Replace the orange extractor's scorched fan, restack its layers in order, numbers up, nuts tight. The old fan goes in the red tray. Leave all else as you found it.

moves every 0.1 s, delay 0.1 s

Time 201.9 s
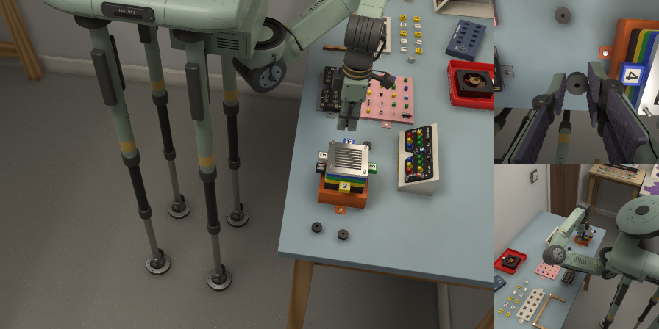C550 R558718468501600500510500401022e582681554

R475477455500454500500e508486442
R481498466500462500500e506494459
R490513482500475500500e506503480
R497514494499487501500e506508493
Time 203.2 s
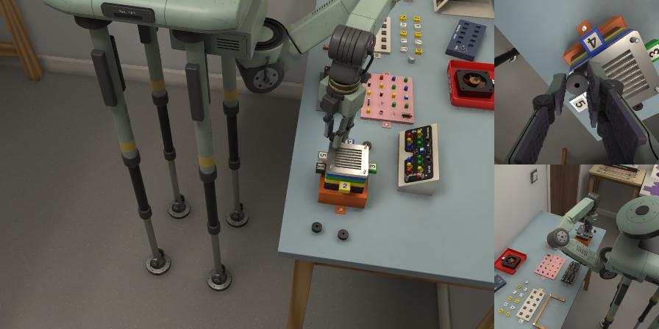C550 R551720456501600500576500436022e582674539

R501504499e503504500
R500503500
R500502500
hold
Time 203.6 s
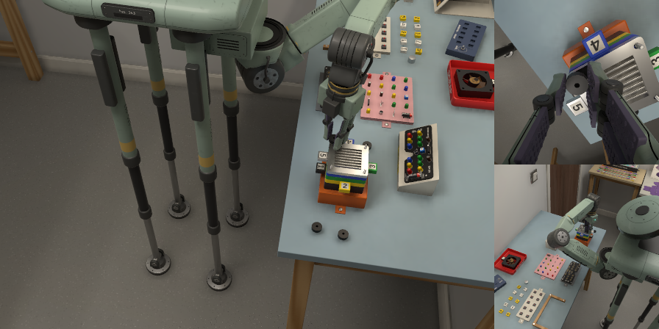C550 R551721456500600500576500435022e582675539

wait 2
R500502500
R500503500500504500500
R500503500500524500500
R500501500500547500500e522530485
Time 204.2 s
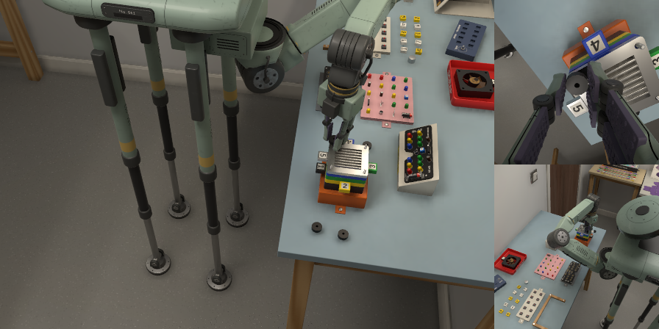C550 R551722456500600500573500432022e584677538

R500501500500560501500
R500501500500563501500e523540476
R500501500500563500500e514528483
R500501500500562500500e506513492
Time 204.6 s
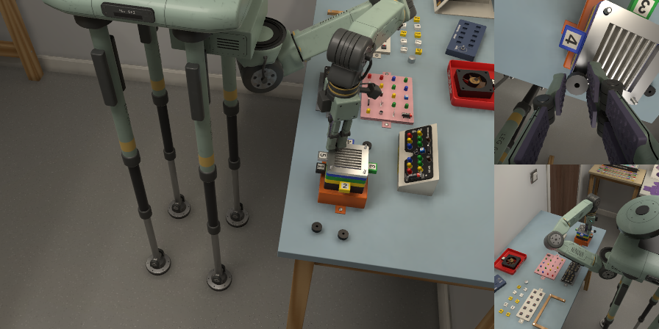C550 R551722456500600500497500400022e593691530

R500501500500562500500e502505498
R500501500501561500500e501502498
R500501500501562500500e501502499
R500501501500563500500e500501499
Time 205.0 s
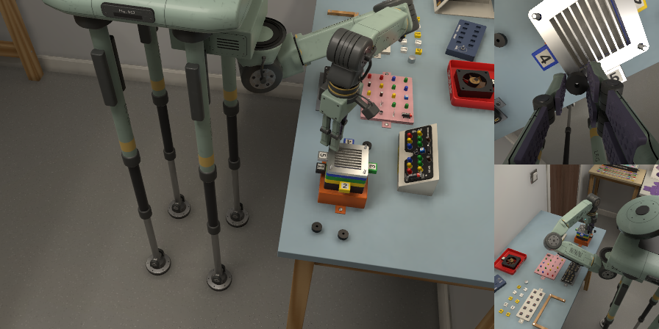C550 R551722456500600500421500439022e593693529

R500501501500563500500e499498502
R500501501500562500500e499498502
R500501501501561500500e499498501
R500501501501562500500e499498501
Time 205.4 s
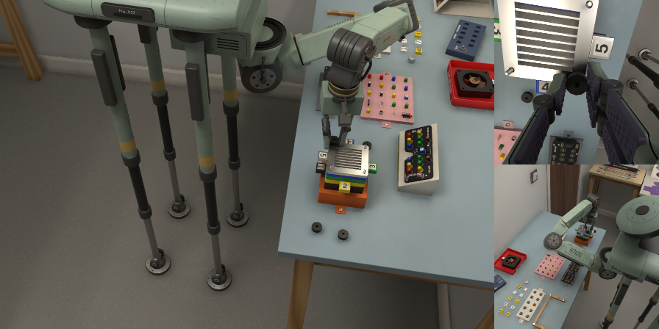C550 R551722456500600499403500524022e593693529

R500501501500563500500e499498501
R500501501500562500500e500500500
R500501501500562499500e500500499
R500501501500563499500e500501499
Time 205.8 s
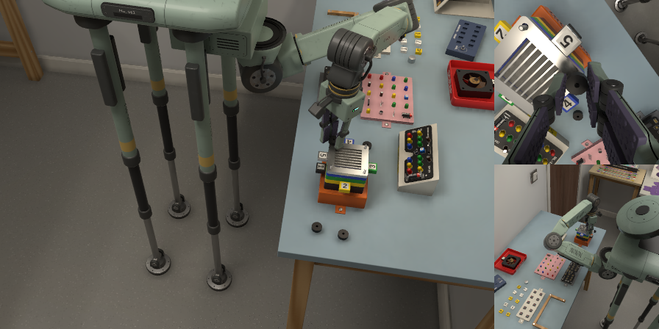C550 R551722456500600500459500591022e593693529

R500501501500562499500e500501499
R501501501501561500500e501502500
R501500501501561500500e500500499
R501500501500563500500e499499501
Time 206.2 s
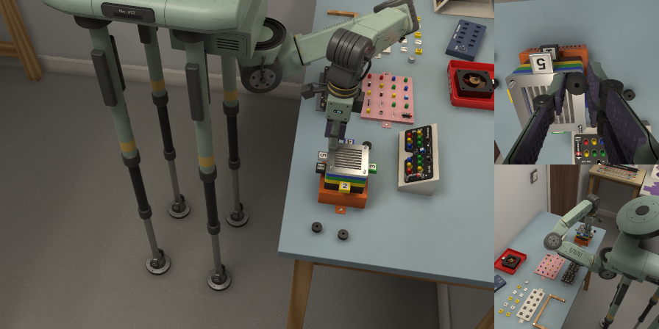C550 R551722456500600500545500589022e593693529

R501500501500562499500e498496502
R501500501500561499500e498496502
R501500500500562499500e504508494
R501500500500559499500e504509493
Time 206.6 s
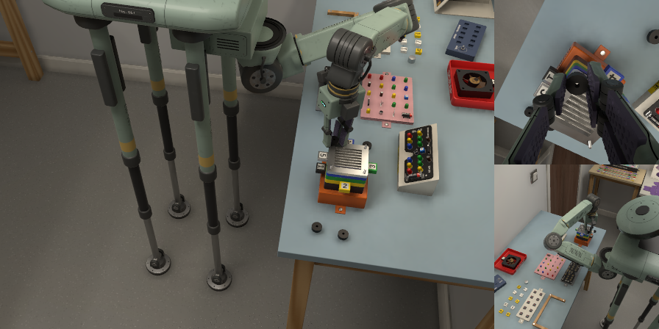C550 R551722456500600500598500520022e594694528

R501500500500537500500e501503498
R501500500500514500500
hold
hold
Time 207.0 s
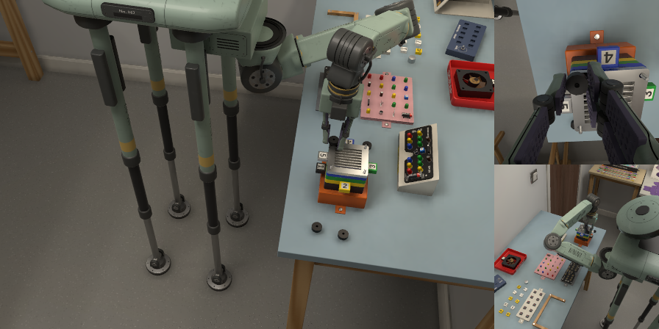C550 R551722456500600500597500476022e594695528

R500500500500475499510
R500500500500450500509e485468521
R500500500500437500500
R500500500500437500500e485474516
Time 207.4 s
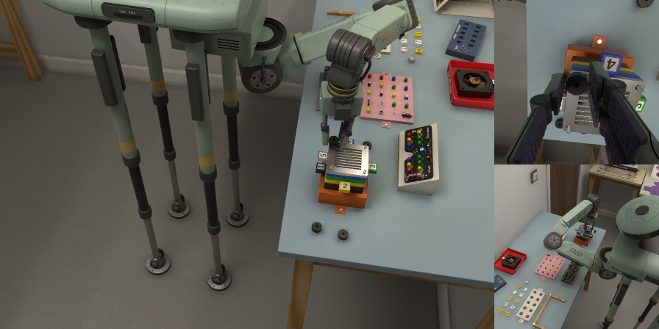C550 R551722456500600500598500521031e589685534

R500500500500438500500e495492505
R501500500499439500500e501502501
R501500500499438500500e501502500
R500500500500438500500e499498501
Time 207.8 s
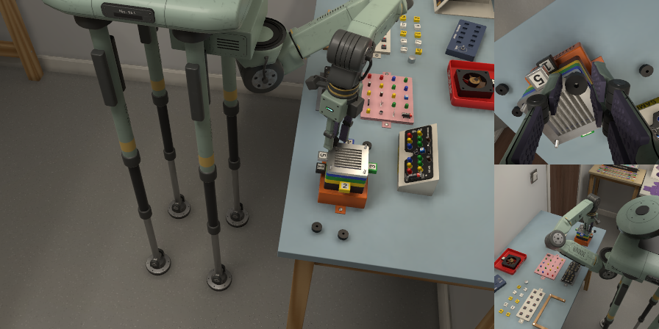C550 R551722456500600500535500594031e588683536

R499500500500437500500e498497501
R500500500500439500500e501502499
R500500500500439500500e502503499
R500500500500438500500e500499501
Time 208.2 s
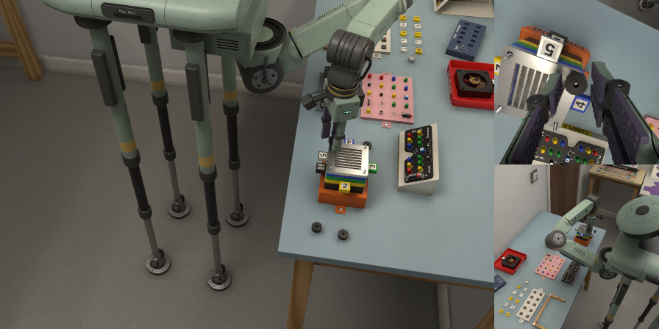C550 R551722456500600500458500591031e588683535

R500500500500437500500e498497503
R500500500500437500500e501501501
R500500500500439500500e501501500
R500500500500439500500e500500501
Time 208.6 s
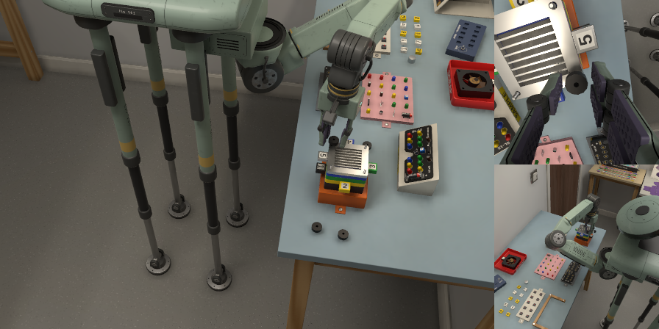C550 R551722456500600500403500524031e588682536

R500500500500437500500e499499501
R500500500500438500500e500500500
R500500500500438499500e502502499
R500500500500438499500e501501499
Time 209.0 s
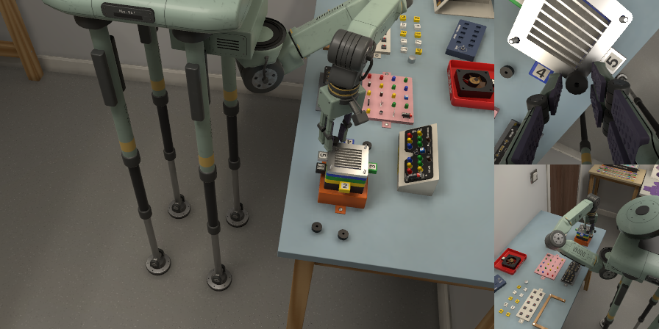C550 R551722456500600500421500439031e587682536

R500500500500438500500e500500500
R500500500500438500500e499499501
R500500500500438500500e502503499
R500500500500445500487e499498502
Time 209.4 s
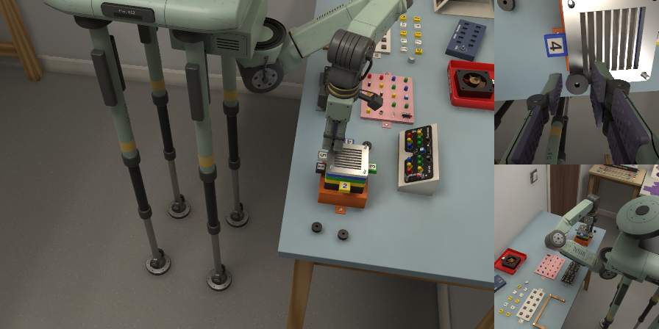C550 R551722456500600500497500400031e588682536

R500500500500487500500
R500500500500533500500e514523486
R500500500500557500500
R500500500500563500500e513526483
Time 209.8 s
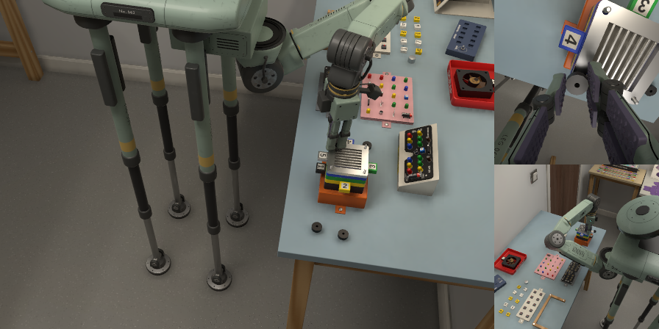C550 R551722456500600500498500400022e592690531

R500500500500563500500e505512493
R500500500500562500493e501503499
R500500500500563500504e499497502
R499500500500562500500e499497503
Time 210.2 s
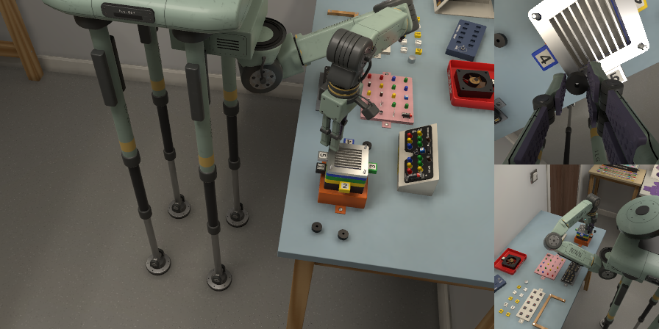C550 R551722456500600500420500440022e593692529

R499500501500561500500e499499501
R500500501501562500500e501502499
R500500501501563500500e501502498
R500500501501562500500e501501499
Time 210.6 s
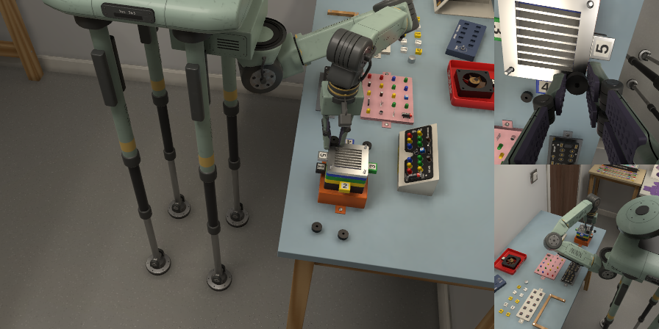C550 R551722456500600500403500525022e593693529

R500500501501561500500e500500500
R500500501501562500500e500500500
R500500501501563500500e500499500
R500500501501561500500e500499500
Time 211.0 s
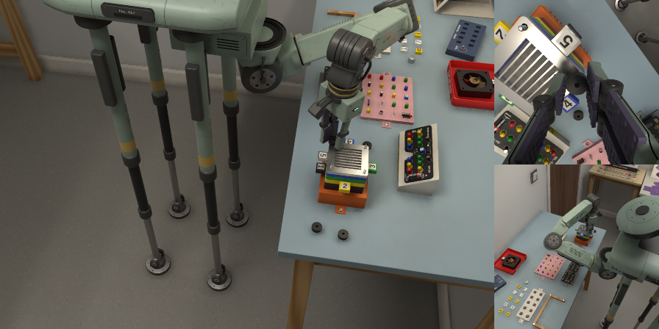C550 R551722456500600500459500591022e593693529

R500500501500561500500e500500500
R500500501500563500500e500501499
R500500501500562499500e499498501
R500500501500562499500e499498502
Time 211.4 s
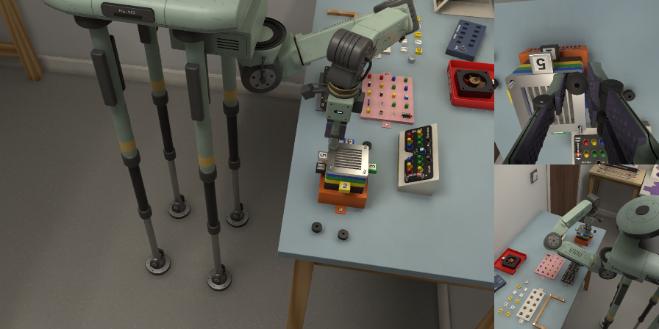C550 R551722456500600500545500589022e593693529

R500500501500562500500e499499501
R501500501501562500500e501502499
R501500501501562499500e503506494
R501500500500559499500e504509492
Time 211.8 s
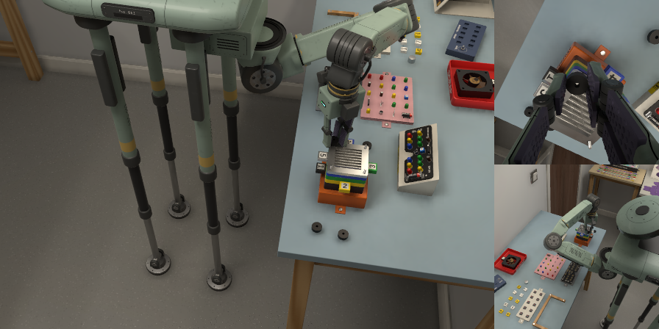C550 R551722456500600500598500520022e594694528

R500500500500537500500
R500500500500514500500
hold
hold
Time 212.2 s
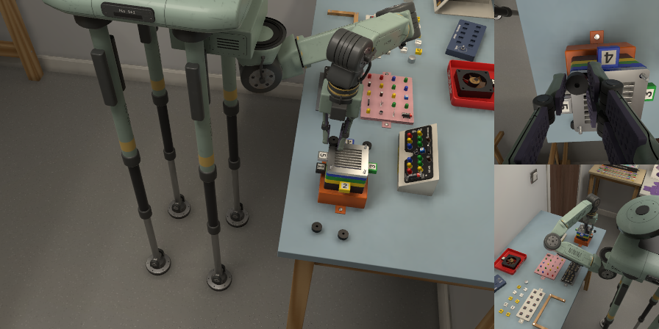C550 R551722456500600500597500476022e595696527

R500500500500475500510
R500500500500450500509e486469521
R500500501500440500500
R500500500500439500500e484471520
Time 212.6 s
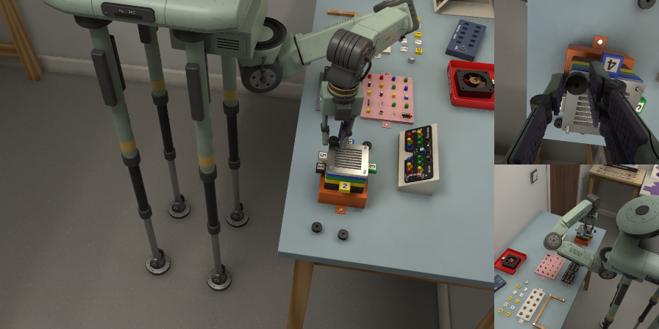C550 R551722456500600500598500521031e590687533

R501500500500437500500e490483510
R500500500500437500500e499498502
R500500500500439500500e502503499
R500500500500438500500e500500500
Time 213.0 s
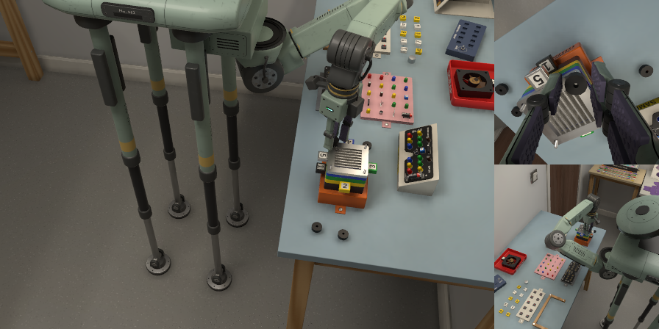C550 R551722456500600500545500589031e588683535

R500500500500437500500e498497502
R500500500499439500500e500501500
R500500500499439500500e501502500
R500500500500439500500e500500500
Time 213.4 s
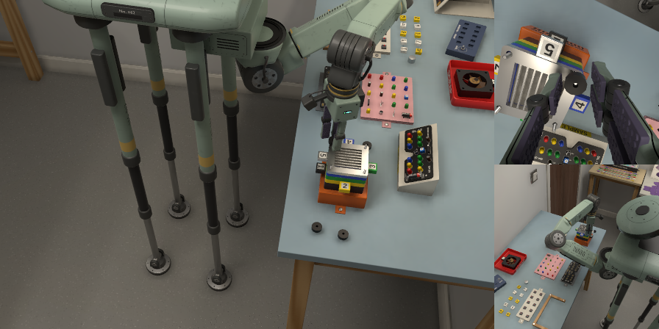C550 R551722456500600500457500591031e588683536

R500500500500439500500e499498500
R500500500500438500500e499499500
R501500500500438500500e500500500
R500500500500438500500e501502499
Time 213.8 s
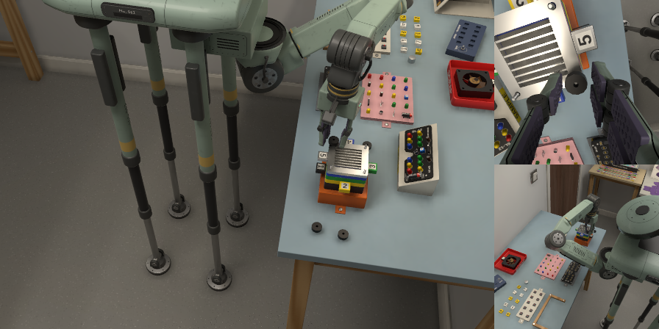C550 R551722456500600500403500524031e587682536

R500500500500437500500e501502499
R500500500500438500500e500500500
R500500500500437500500e499498501
R500500500500438500500e501501499
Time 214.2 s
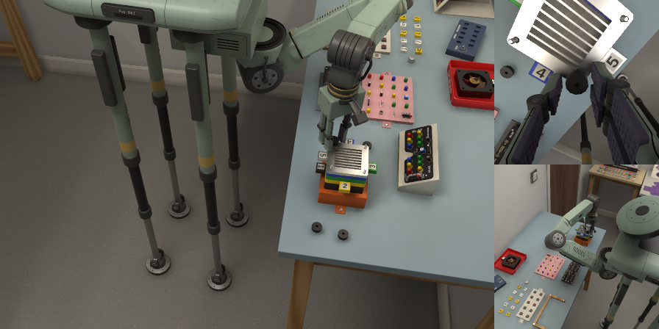C550 R551722456500600500421500439031e587682536

R500500500500438500500e501502499
R500500500500439500500e499499500
R500500500500439500500e498497502
R500500500500447500487e501501499
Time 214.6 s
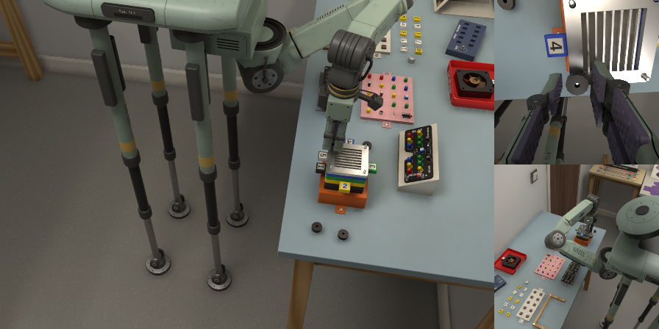C550 R551722456500600500498500400031e587682536

R500500500500487500500e509514491
R500500500500532500500
R500500500500557500500
R499500500500562500500e509519487
